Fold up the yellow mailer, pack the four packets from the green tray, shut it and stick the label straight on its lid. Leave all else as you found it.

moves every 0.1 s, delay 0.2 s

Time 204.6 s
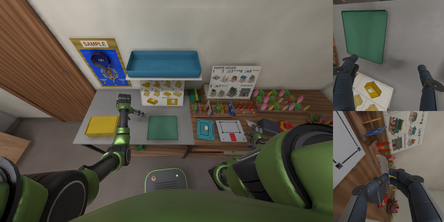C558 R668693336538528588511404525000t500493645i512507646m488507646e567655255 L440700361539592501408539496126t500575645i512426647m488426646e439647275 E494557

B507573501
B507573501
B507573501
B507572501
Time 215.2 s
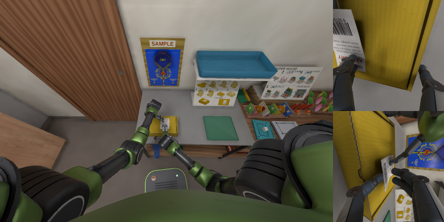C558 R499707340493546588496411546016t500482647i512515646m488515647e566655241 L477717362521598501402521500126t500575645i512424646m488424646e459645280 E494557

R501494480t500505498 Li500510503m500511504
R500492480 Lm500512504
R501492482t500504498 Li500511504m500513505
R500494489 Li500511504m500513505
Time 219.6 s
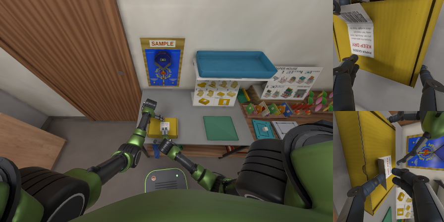C558 R499706333493547588496412547014t500483646i512515646m488515647e569655239 L479713360536593499407536503126t500576645i512427647m488426647e456647276 E494557

R500499499
R500499498 L500501499
hold
Lt500498501
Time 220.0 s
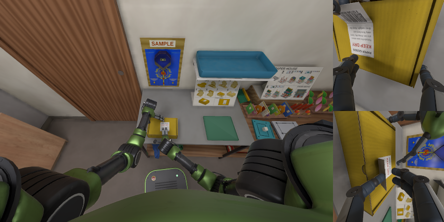C558 R499706333493547588496412547014t500484645i512515646m488515647e570654239 L479713360535594499407535503126t500576645i512427647m488426647e456647276 E494557

hold
hold
R501501500 Lt500497501
R501502500
R500504501
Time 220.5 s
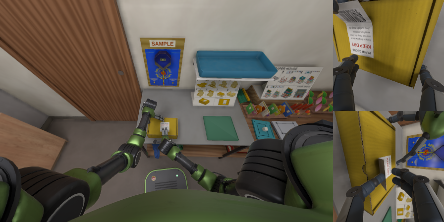C558 R499706333493547588496412547014t500484645i512515646m488515647e570654239 L478713360535594499407535503126t500576645i512427647m488426647e456647276 E494557

R500505501
R500505501 Lt500499501
R500504501t500497501
R500503501
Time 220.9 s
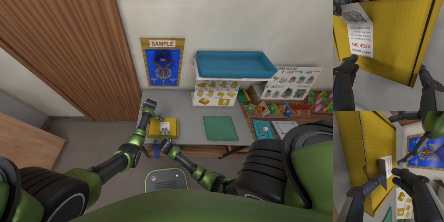C558 R499707334493547588496412547012t500486644i512515646m488515647e569655239 L478713360535594499407535503126t500574646i512427647m488426647e456647276 E494557

Rt500494502
Rt500493503
hold
Rt500492503
Rt500492503
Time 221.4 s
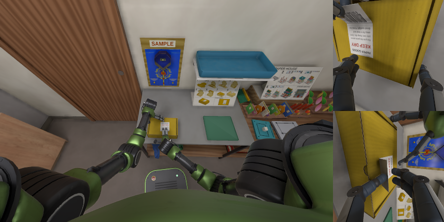C558 R499708334493547588496412546011t500487644i512515646m488515647e569655239 L478713360535594499407535503126t500575646i512427647m488426647e456647276 E494557

R500500500t500491503 Lt500499500
R500499500t500491503
R500496499t500491503
R500494498
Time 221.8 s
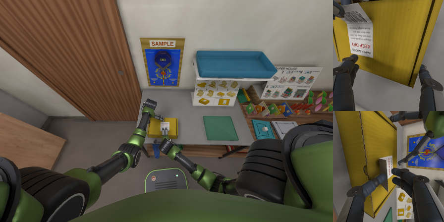C558 R499707334493547588496412547015t500483646i512515646m488515647e569655239 L479713360535593499407536503126t500575646i512427647m488426647e456647276 E494557

R500492498t500501500
R500492497t500505498
R500493497t500506498
R500495498
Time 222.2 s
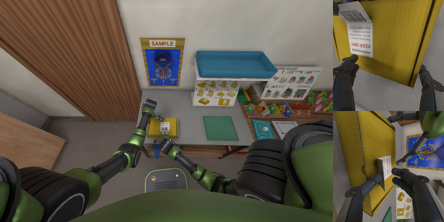C558 R499705333493547588496412547018t500480647i512515646m488515647e570654238 L479713360536593499407536503126t500575646i512427647m488426647e456647276 E494557

hold
R500498499
hold
hold
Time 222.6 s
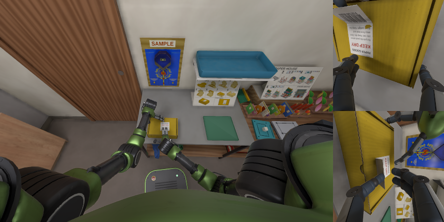C558 R499704333493547588496412547015t500483646i512515646m488515647e570654238 L479713360536593499407536503126t500575645i512427647m488426647e456647276 E494557

hold
R499501500496500500500 L496500495
R499502501492501500500 L491500491
R499503502486502500500 L484502486500500501500t500500501
R498504502481503500500 L479502483t500501500
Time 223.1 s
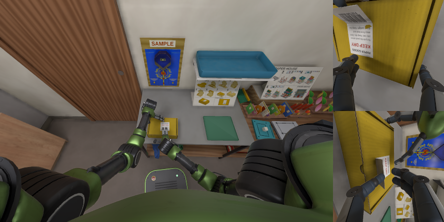C558 R499704333493549587496413549014t500483646i512515646m488515647e569655239 L478713359536593499407536503126t500574646i512427647m488426647e456648274 E494557

R498505503478503499500 L476503480500500502500
R498505504478504499500 L476504479500500502500
R499505504478504499500 L479507481500500503500
R499505504478504499500 L483510484
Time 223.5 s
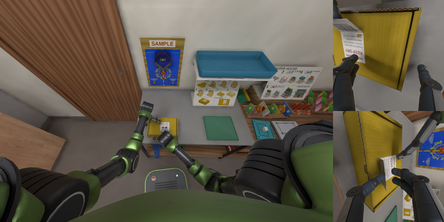C558 R499707334496568573497426568014t500483646i512515646m488515647e561656245 L470714353534594499406534503126t500575646i512427647m488426647e453651267 E494557

R499504503482503499500 L489512489500501502500
R499503503486502500500t500505500i500496500m500496500 L494513493
R500502501492501500500m500495500 L498512496500500501500
Rt500506500i500496500 L500509498
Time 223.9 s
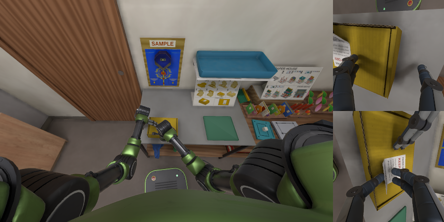C558 R499709335500584554500446584014t500483646i512515646m488515647e553656254 L465718348532595499405532504126t500575646i512427647m488426647e451652262 E494557

Rt500506500i500495500m500495500
Rt500506500i500495500m500495500
Rt500505500i500495500m500495500 Li500504502m500505502
Ri500495500m500495500
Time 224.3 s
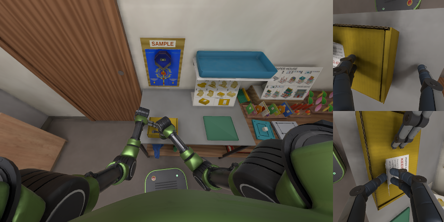C558 R499709336500587550500450587000t500491646i512509647m488509647e552655255 L464720348533594499406533503126t500575646i512423645m488422645e451652263 E494557

Rt500503498i500499499m500498499 Li500505503m500506503
Rt500507496i500496498m500495497 Li500506503m500507503
Rt500511494i500494496m500493496 Lm500508504
Ri500493497m500492496 Li500507503
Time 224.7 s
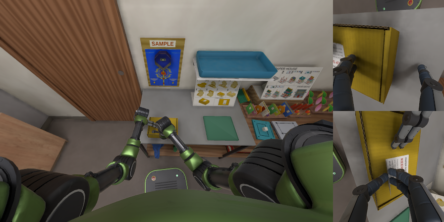C558 R499709336500586550500450586000t500493645i512507646m488507647e552655255 L464720348534594499406534504126t500575646i512423646m488423645e451652263 E494557

Lm500509504
Li500507503
Li500507502m500509503
Li500508502m500510503
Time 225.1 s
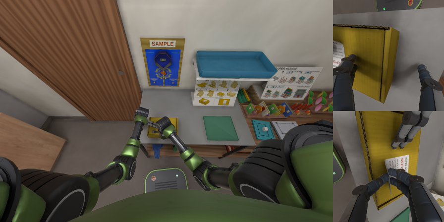C558 R499709336500586550500450586000t500494645i512507646m488507646e552655255 L464720348534594499406534504126t500575646i512424646m488423646e451652263 E494557

hold
Li500508503
R501500500 Lm500510504
hold
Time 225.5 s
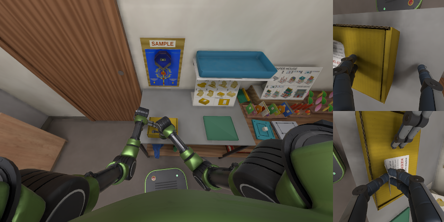C558 R498709336500586550500450586000t500494645i512507646m488507646e552655255 L464720348534594499406534504126t500575646i512425646m488424646e451652263 E494557

Lm500511504
hold
Li500509504
Lm500512504
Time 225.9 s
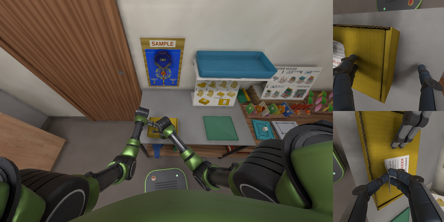C558 R499709336500586550500450586000t500494645i512507646m488507646e552655256 L464720348534594499406534504126t500575646i512425646m488425646e451652263 E494557

R501499499
R501498499502500500500
R501497499505500500500 Li500509503m500512504
R501495498508500500500
R501494498511500500500
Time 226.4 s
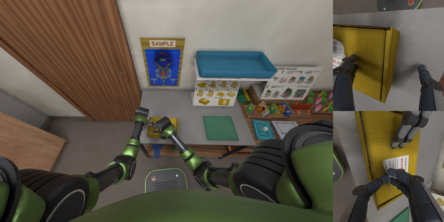C558 R499709336500585552500448585000t500494645i512507646m488507646e553656254 L465720348534594499406534504126t500575646i512425647m488425646e451652263 E494557

R501493498514500500500t500507497i500494498m500493497 Li500509503m500513505
R501493499517500500500t500508496i500493497m500492496
R501493500518500500500t500509496 Li500509503
R500493500517500500500t500507497i500494497m500493497
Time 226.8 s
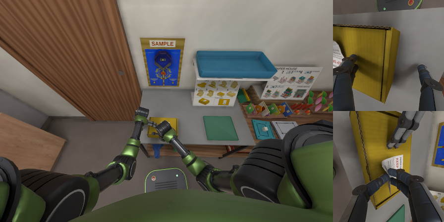C558 R499706336500576565500435576000t500494645i512507646m488506646e557656249 L465720348534594499406534504126t500575646i512426647m488425646e451652263 E494557

R500494501514500500500t500506498i500495498m500495498 Li500509503
R500496500510500500500 Li500509503m500513504
hold
hold
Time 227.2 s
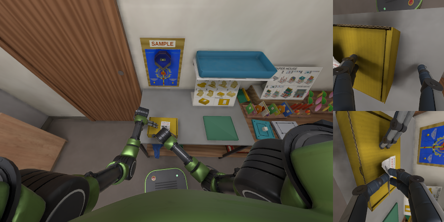C558 R499704336500563578500422563000t500494645i512507646m488506646e561656245 L464720349534594499406534504126t500575646i512426647m488426647e451652263 E494557

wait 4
R499500500
hold
Lm500513504
hold
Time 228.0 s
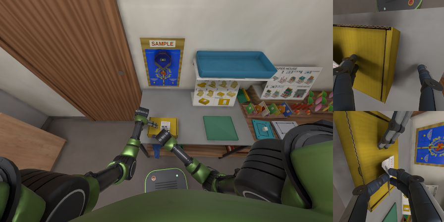C558 R499704336500561579500421561000t500494645i512507646m488506646e562656245 L464720348534594499406534504126t500575646i512426647m488426647e451652263 E494557

hold
R500501500502500500500 L500501498
R501503500505499500500 L500497498
R501505500508498500500 L501490501i500508503
R501505500511498500500 L503486504
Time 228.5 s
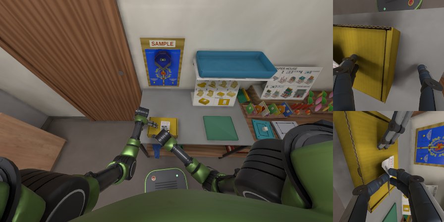C558 R499704337500559581500419559000t500494645i512507646m488506646e562656244 L465719348533594499406533504126t500575646i512429648m488429647e451652263 E494557

R501505500510498500500 L507486512i500503501m500508502
R501505500509498500500 L512490519500500500500i500495498m500497499
R501505502507498500500 L516494522500500499500i500493497m500490497
R502506502506498500500 L519498520m500489497
